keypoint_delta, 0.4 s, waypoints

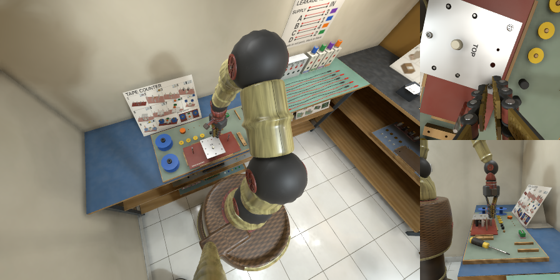R 43 825 499, 0 100 0, -68 0 73, 8. Camera 1728, 0 87 49, 100 0 0

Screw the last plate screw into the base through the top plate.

R500500494478501499525501503
